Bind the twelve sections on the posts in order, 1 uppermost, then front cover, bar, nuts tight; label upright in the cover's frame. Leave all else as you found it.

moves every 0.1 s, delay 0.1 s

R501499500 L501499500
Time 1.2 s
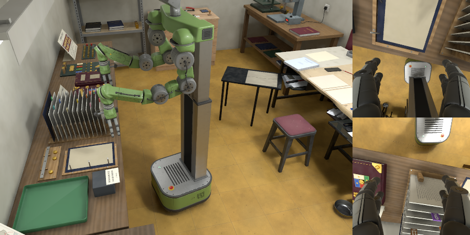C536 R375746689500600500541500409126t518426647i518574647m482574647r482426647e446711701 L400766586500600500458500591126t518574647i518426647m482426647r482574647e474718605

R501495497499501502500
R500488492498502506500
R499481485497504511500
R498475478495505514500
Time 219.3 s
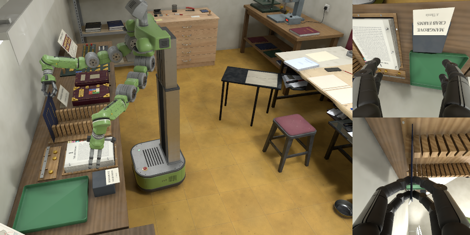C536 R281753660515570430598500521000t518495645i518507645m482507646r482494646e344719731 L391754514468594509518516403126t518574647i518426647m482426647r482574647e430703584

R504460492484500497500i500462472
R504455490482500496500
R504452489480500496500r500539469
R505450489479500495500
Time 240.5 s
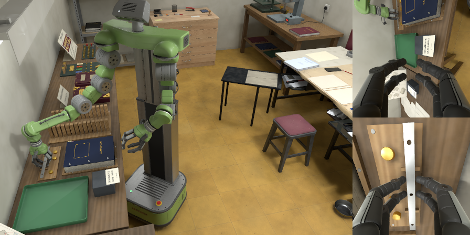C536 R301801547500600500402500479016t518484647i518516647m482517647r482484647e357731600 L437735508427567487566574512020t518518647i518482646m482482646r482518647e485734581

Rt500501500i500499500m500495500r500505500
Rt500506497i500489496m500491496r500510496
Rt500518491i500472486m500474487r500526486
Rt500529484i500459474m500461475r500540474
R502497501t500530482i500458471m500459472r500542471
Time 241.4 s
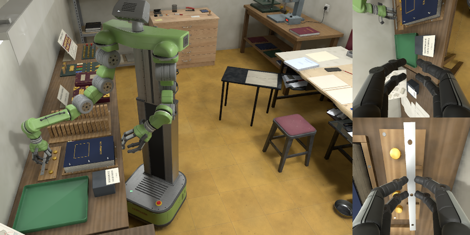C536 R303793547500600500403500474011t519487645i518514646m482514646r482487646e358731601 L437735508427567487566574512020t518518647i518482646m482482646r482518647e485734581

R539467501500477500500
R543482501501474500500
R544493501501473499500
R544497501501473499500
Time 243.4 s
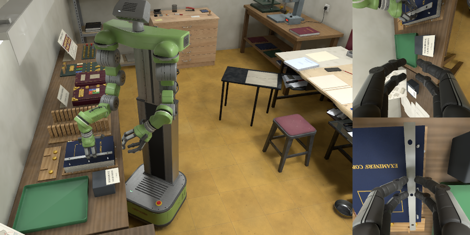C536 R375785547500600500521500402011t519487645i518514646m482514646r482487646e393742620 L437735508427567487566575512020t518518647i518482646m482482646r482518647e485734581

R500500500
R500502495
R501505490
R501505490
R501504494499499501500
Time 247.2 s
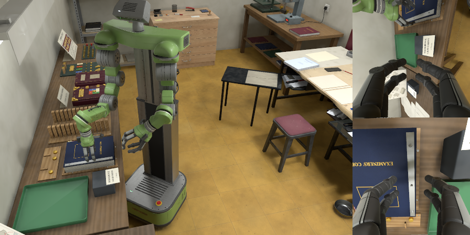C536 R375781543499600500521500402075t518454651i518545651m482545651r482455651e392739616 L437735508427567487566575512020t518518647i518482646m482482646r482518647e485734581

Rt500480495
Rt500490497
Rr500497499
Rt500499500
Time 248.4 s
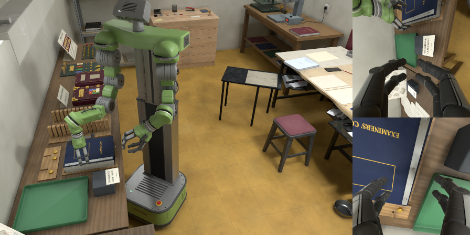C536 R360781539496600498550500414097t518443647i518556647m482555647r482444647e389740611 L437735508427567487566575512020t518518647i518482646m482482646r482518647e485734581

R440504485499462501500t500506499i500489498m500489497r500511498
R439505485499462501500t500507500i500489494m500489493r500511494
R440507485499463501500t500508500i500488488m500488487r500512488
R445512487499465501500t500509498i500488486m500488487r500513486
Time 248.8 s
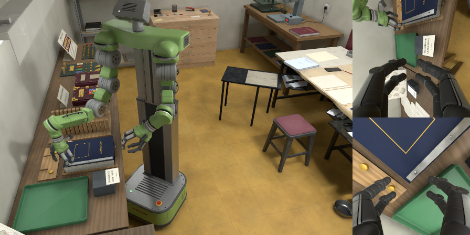C536 R335784532499600496587499451074t518450647i518541643m482540642r482459643e376739601 L437735507427567487566575512020t518518647i518482646m482482646r482518647e485734581

R454518489499470501500t500509494i500489490m500489491r500511490
R465521492499477501500t500509491i500491495m500491496r500509495
R476519495499484502500t500510487i500497498m500498498r500502498
R486513498499491502500t500511489i500496499m500497499r500504499
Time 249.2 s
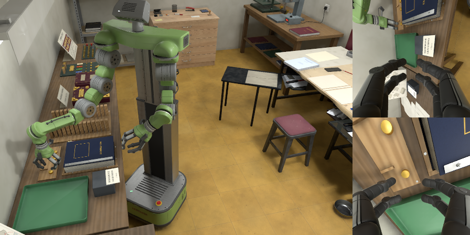C536 R317791528501600495599499489049t518463639i518528631m482527631r482472631e364733593 L437735508427567487566574512020t518518647i518482646m482482646r482518647e485734581

R495506500499496501500t500509494r500502500
Rt500506498i500498500
Rt500499503i500492497m500492497r500507497
R501499500t500493502i500499500m500499500r500501500
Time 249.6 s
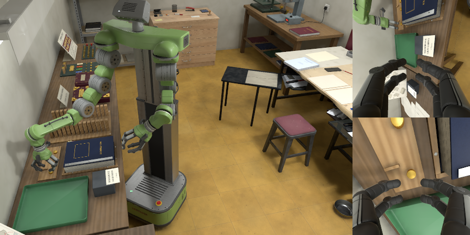C536 R315794527500600495600500495035t518473632i518524630m482524630r482476630e362732592 L437735508427567487566575512020t518518647i518482646m482482646r482518647e485734581

R501504500t500500499i500501501m500501501
R501514500t500505498
R501520500
R502521500i500501500r500499500
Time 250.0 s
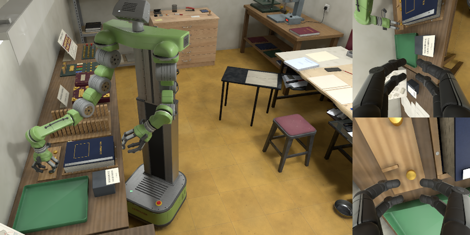C536 R315798527500600495600500494035t518473631i518524631m482524631r482476631e362732592 L437735508427567487566574512020t518518647i518482646m482482646r482518647e485734581

R501519501
R501517501
R501512501
hold
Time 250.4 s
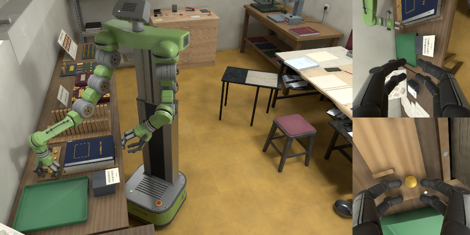C536 R315806527500600495600500494033t518476631i518525630m482525631r482475631e361732591 L437735508427567487566574512020t518518647i518482646m482482646r482518647e485734581

hold
Rt500499500
hold
Rt500505500i500495501m500494500r500506500
Rt500511501i500489501m500489500r500511500
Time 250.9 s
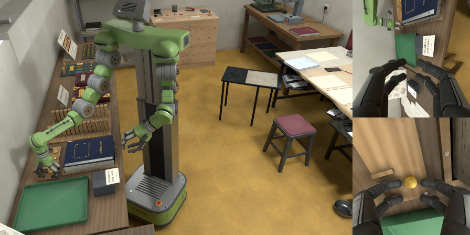C536 R315806527500600495600500494033t518475630i518524630m482525631r482475631e361732591 L437735508427567487566575512020t518518647i518482646m482482646r482518647e485734581

Rt500506501i500494501m500494500r500506500
Rt500500499i500498499m500497498r500503498
Rt500501498i500495497m500497497r500503497
Rt500502498i500494497m500495497r500505497
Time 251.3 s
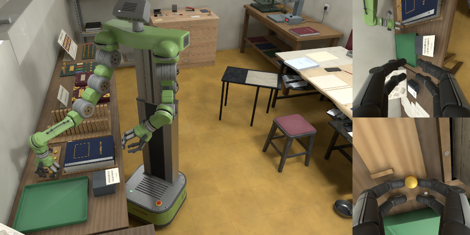C536 R315806526500600495600500494022t518481630i518519630m482517630r482483630e361732591 L437735508427567487566575512020t518518647i518482646m482482646r482518647e485734581

R501497502m500496498r500504498
R501489502t500505499i500493498m500495499r500505499
R502478501500498500500t500506498i500493498m500496499
R506468502500493500500i500492498m500496499r500503500
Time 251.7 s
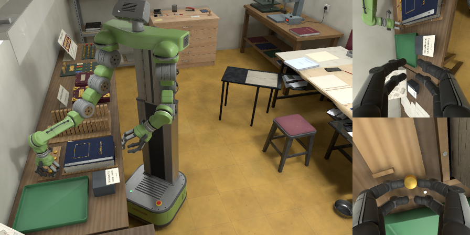C536 R315803527500600495600500495019t518482630i518518629m482511627r482488627e362733591 L437735507427567487566574512020t518518647i518482646m482482646r482518647e485734581

R513460503500485500500t500506498i500491497r500503500
R521454505500475500500
R527461507500465500500m500499500
R533478509501456500500e514510507
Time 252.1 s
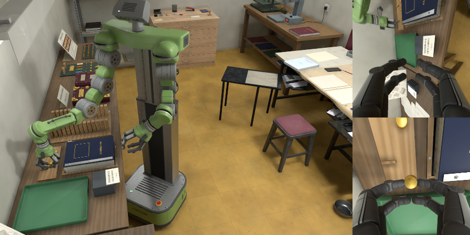C536 R323785528501600494596501528019t518483630i518518630m482509627r482492627e367735594 L437735508427567487566574512020t518518647i518482646m482482646r482518647e485734581

R536493510501452499500e516513508
R536498510501450499500
R536499511501450500500
R536501511501451500500
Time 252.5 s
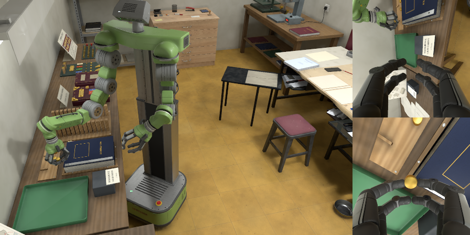C536 R336783532504600496562501578019t518483630i518518630m482508627r482492627e372739597 L437735508427567487566574512020t518518647i518482646m482482646r482518647e485734581

R534504511501454499500
R530508510500459499500
R523512509500466499500
R517513507500475500500
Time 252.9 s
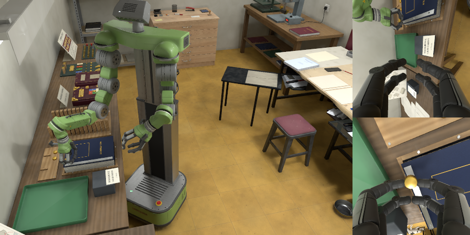C536 R349786536505600499504501600019t518483630i518518630m482508627r482492627e379744602 L437735508427567487566575512020t518518647i518482646m482482646r482518647e485734581

R510509504500484500500
R505504502
hold
hold
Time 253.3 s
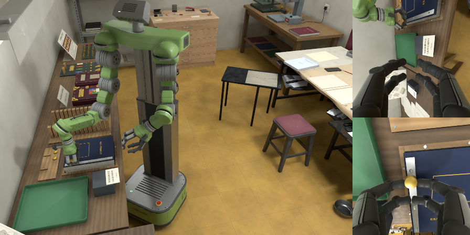C536 R353789537505600500484500599019t518483630i518518630m482508627r482492627e382746604 L437735508427567487566575512020t518518647i518482646m482482646r482518647e485734581

hold
hold
hold
R500499502
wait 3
R494501500
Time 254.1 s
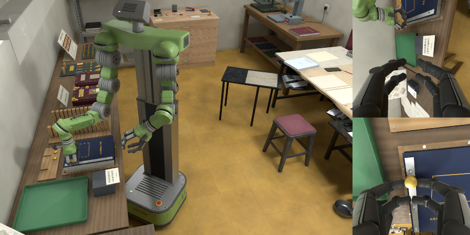C536 R353789537505600500485500599019t518483630i518518630m482508627r482492627e382746604 L437735508427567487566575512020t518518647i518482646m482482646r482518647e485734581

R489503499
R490504499
R494504500
R497504501
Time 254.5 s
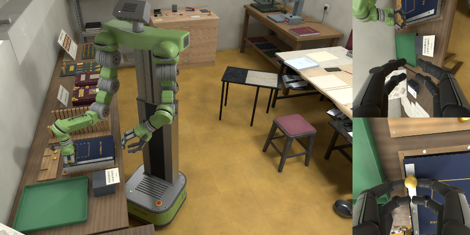C536 R349791537505600501485500599019t518483630i518518630m482508627r482492627e380746603 L437735508427567487566575512020t518518647i518482646m482482646r482518647e485734581

R500504501
R501505501
R501504501
R500502501
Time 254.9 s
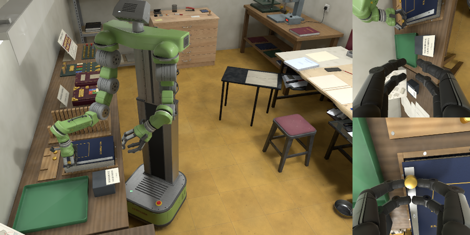C536 R349793537505600501485500599019t518483630i518517630m482508627r482492627e380747604 L437735508427567487566575512020t518518647i518482646m482482646r482518647e485734581

R500501501
hold
hold
R500498498500515500500
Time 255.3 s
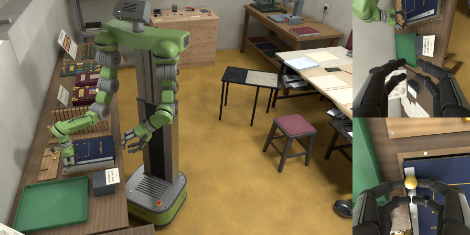C536 R349793537505600500485500599018t518483630i518517630m482508627r482492627e380747604 L437735508427567487566575512020t518518647i518482646m482482646r482518647e485734581

R500496495500532500500
R499497493500545500500
R497497492500551500500
R495497492499554500500
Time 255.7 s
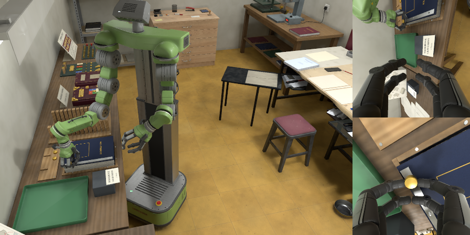C536 R349793534505600499532500595019t518483631i518518631m482508627r482492627e380746603 L437735507427567487566574512020t518518647i518482646m482482646r482518647e485734581

R494498493499555500500
R493498495499556500500
R491498497500555500500
R491498498500555500500
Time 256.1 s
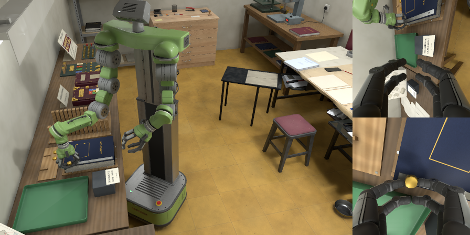C536 R346793531502600495590500543019t518483631i518518631m482508627r482492627e379744602 L437735508427567487566575512020t518518647i518482646m482482646r482518647e485734581

R490498500500555500500
R490498502500555500500
R491498504500555500500
R492498506500555500500
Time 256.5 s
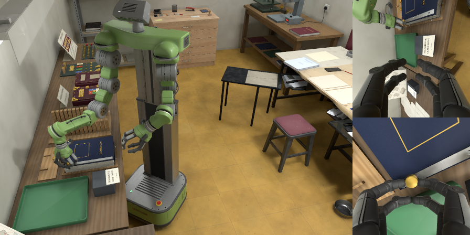C536 R341793531498600495590500457019t518483631i518518631m482508627r482492627e378742602 L437735508427567487566575512020t518518647i518482646m482482646r482518647e485734581

R493498507500555500500
R494498508500555500500
R496498510500555500500
R498498510500555500500
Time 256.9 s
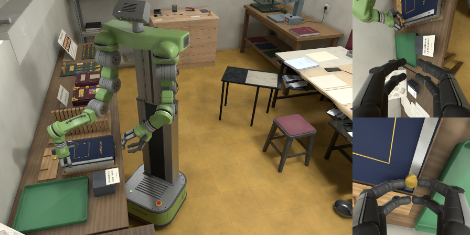C536 R339793534495600498542500409019t518483631i518518631m482508627r482492627e378741603 L437735507427567487566574512020t518518647i518482646m482482646r482518647e485734581

R499499510500555500500
R501499510500556500500
R503498510500556499500
R505498510500555499500
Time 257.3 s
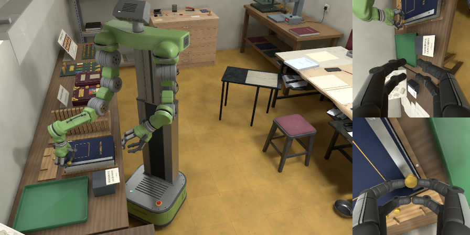C536 R339793538495600502455500411019t518483631i518518631m482508627r482492627e379738604 L437735508427567487566575512020t518518647i518482646m482482646r482518647e485734581

R506498508500555500500
R508499507500556500500
R509498505499555500500
R509498503499555500500
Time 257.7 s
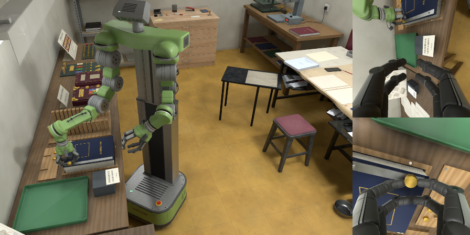C536 R342793541498600505408500461019t518482631i518518631m482508627r482492627e380735605 L437735507427567487566575512020t518518647i518482646m482482646r482518647e485734581

R510498502500554499500
R509498500500549499500
R507499499500540500500
R504498500500524500500
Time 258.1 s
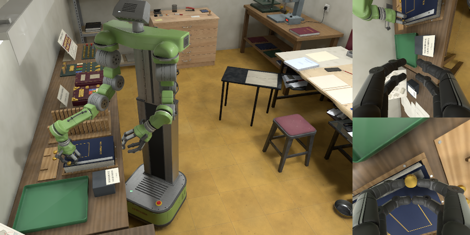C536 R345793541502600505405500532019t518482631i518518631m482508627r482492627e380732606 L437735508427567487566574512020t518518647i518482646m482482646r482518647e485734581

R502498501499509500500
Re499520498
Re498520498
R500498501
hold
R500498501500500500500t500505497i500493496
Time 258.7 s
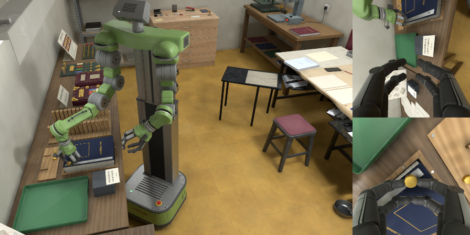C536 R346793541503600504411500545019t518482631i518518631m482508627r482492627e381731606 L437735508427567487566574512020t518518647i518482646m482482646r482518647e485734581

R500499501500499500500t500502499i500497499
R500499501500498500500t500499500i500501500m500501500r500499500
R499499501500496500500t500499500i500501500m500502500r500498500
R499499501500492500500t500498500i500502500m500503500r500497500
R497500501500484500500t500498499i500502499m500503500r500497500
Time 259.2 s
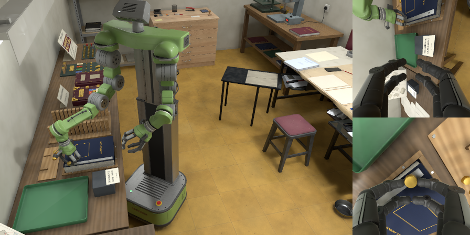C536 R346793541503600505409500541023t518480632i518519631m482509627r482491627e380731606 L437735508427567487566575512020t518518647i518482646m482482646r482518647e485734581

R496500501500475500500t500495499i500505499m500508501r500492501
R494500501500462500500i500506499m500511502r500489502
R493500500499452500500t500498500i500503500m500510503r500490503
R492500500499447500500r500493502
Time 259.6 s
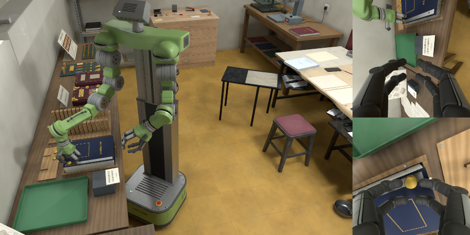C536 R344793541501600505400500508031t518476631i518523631m482516628r482484628e380732605 L437735508427567487566575512020t518518647i518482646m482482646r482518647e485734581

R492499498500446500500i500499500m500504502
R493499497500446501500r500498501
R495499495500446500500
R496499494500446500500
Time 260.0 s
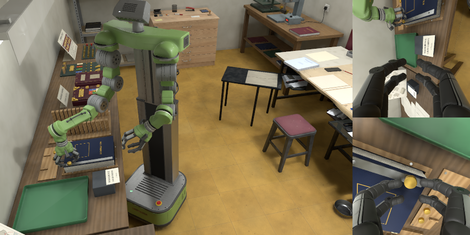C536 R340793539496600504430500429032t518476631i518524631m482523630r482477630e379735605 L437735508427567487566574512020t518518647i518482646m482482646r482518647e485734581

R497499493500446500500
R498500493499445500500
R500500493500445500500
R502499494500446500500
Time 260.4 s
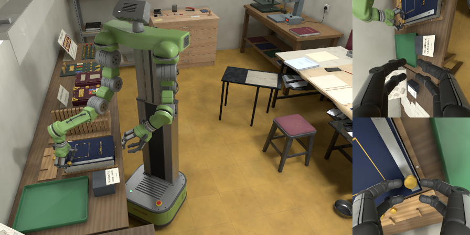C536 R339793536495600501491500400032t518476631i518524631m482523630r482477631e379736604 L437735508427567487566575512020t518518647i518482646m482482646r482518647e485734581

R503499493500446500500
R505499494499446500500
R506499495499446500500
R507499496500446500500
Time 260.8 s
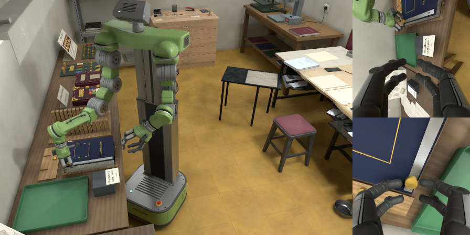C536 R340793533497600496571500429032t518476631i518524631m482523630r482477631e379738603 L437735508427567487566574512020t518518647i518482646m482482646r482518647e485734581

R508499497500446500500
R508500499500446500500
R508499501500446500500
R508499502500445500500
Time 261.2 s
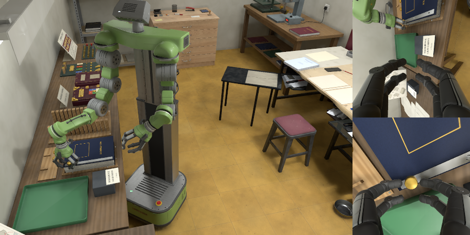C536 R343793531500600495599500490032t518476631i518524631m482523630r482477631e379739603 L437735508427567487566575512020t518518647i518482646m482482646r482518647e485734581

R508499503499446500500
R508500505499446500500
R507500507500447500500
R505500507500452500500
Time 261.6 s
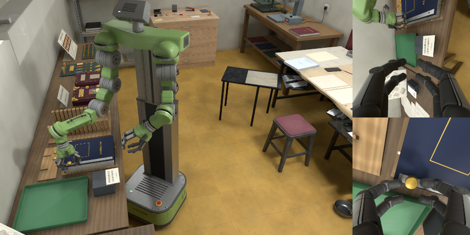C536 R346793532503600496578500563032t518476631i518524631m482523630r482477631e379741603 L437735508427567487566575512020t518518647i518482646m482482646r482518647e485734581

R503499506500461500500
R501499504500477500500
R500499502500491500500
Re500508499
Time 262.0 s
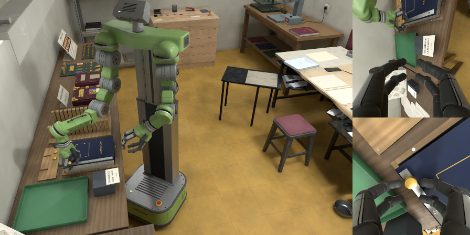C536 R348793534505600498533500594032t518476631i518524631m482523630r482477631e380742603 L437735508427567487566575512020t518518647i518482646m482482646r482518647e485734581

hold
hold
R501500502
Rt501504500i500497500m500497500r500503500
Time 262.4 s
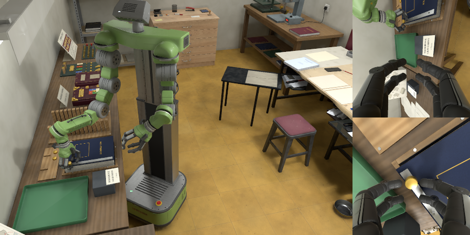C536 R348793534505600498532500595032t518476631i518524631m482523630r482477631e380743603 L437735508427567487566575512020t518518647i518482646m482482646r482518647e485734581

Rt501509500i500492500m500492500r500508500
Rt500502499i500497499m500498499r500503499
Rt500506496i500489495m500489495r500511495
Rt500512491i500481488m500482488r500518488
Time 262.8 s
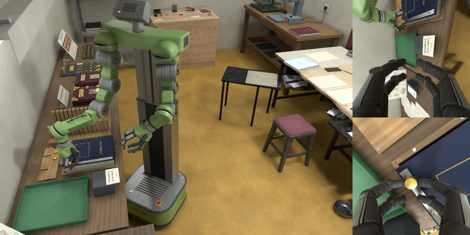C536 R348793535505600498532500595023t518480631i518519630m482519630r482482630e380743603 L437735508427567487566575512020t518518647i518482646m482482646r482518647e485734581

Rt500517490i500475484m500476484r500524484
R500498500500503500500i500477485m500484490r500516490
R499498499500516500500t500519490i500474484m500486494r500514493
R498498497500531501500
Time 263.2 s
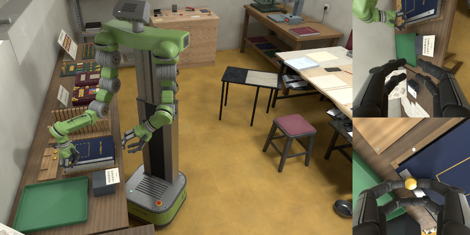C536 R348793534505600498535500593018t518483629i518517629m482506623r482494623e380743603 L437735507427567487566574512020t518518647i518482646m482482646r482518647e485734581

R496498496500543501500t500519489e499499499
R494498496500551500500t499517489i500476486m500488493r500513492e498499499
R492498497499555500500t499516490i500479488m500490494r500510493e498499499
R492498499500555501500t499514492i500481490m500493496r500508495
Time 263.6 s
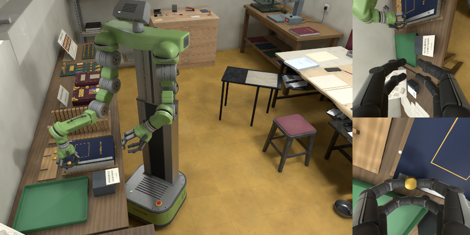C536 R346793532503600496584499554018t518483630i518517629m482506625r482494625e379742603 L437735507427567487566575512020t518518647i518482646m482482646r482518647e485735581

R492499501500555501500t500512493i500482491m500495497r500506496
R492499502500555500500t500511494i500485493m500497499r500504498
R492498504500556500500t501509495i500486494m500499500r500502499
R493498505500555500500t501508495i500488494m500500501r500501499
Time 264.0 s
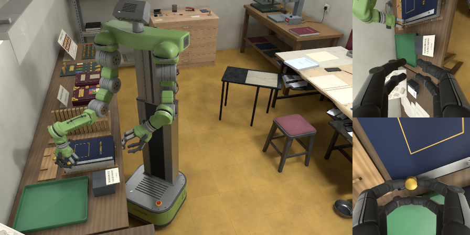C536 R343793532499600495597500477018t518483631i518518630m482506625r482494626e379741603 L437735507427567487566575512020t518518647i518482646m482482646r482518647e485734581

R494499507500555501500t500507496i500489495m500501501r500499500
R495499508500555500500i500490495m500502501
R496499510500555500500t500506496r500499500
R498498510500556500500
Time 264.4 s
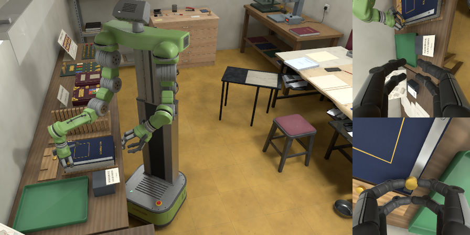C536 R340793534496600497552500415019t518483631i518518631m482508627r482492626e379739604 L437735507427567487566574512020t518518647i518482646m482482646r482518647e485734581

R500499511500556500500e501497501
R501499510500555500500t500507496i500487494m500498499r500501500e500498501
R503499510500555500500t500508496i500486493m500497498r500503499
R505498509500555500500i500485493
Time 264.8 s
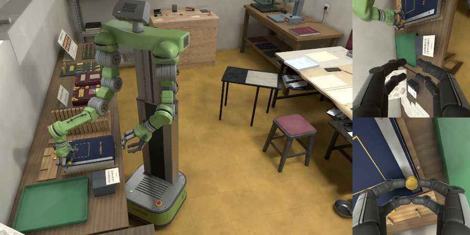C536 R340793538495600502465500406019t519484630i518519631m482507626r482493626e380737605 L437735507427567487566575512020t518518647i518482646m482482646r482518647e485734581

R506498509500555500500
R507498507500555499500i500486493
R508499506500555499500
R509498504500555500500t499506496i500487494m500499500r500501500
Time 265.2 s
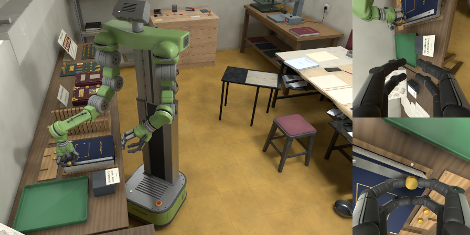C536 R342793540498600505413500450018t519484631i518519631m482507626r482493626e380735605 L437735507427567487566574512020t518518647i518482646m482482646r482518647e485734581

R509498502500555500500m500500501r500499500e501495500
R509498501499555500500t500505497i500489495m500501501r500498501
R509498499499556500500r500499500
R508498498500554500500t500506496i500488494m500500499
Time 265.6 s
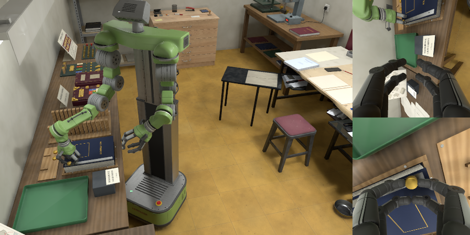C536 R345793540501600505404500527019t518483631i518518631m482507627r482492626e380732606 L437735507427567487566574512020t518518647i518482646m482482646r482518647e485734581

R507498497500549500500t500507496m500499499r500501499
R505499497499540500500i500488494r500502499
R504498498499524500500t500508495i500487493
R502498500m500498499r500502499
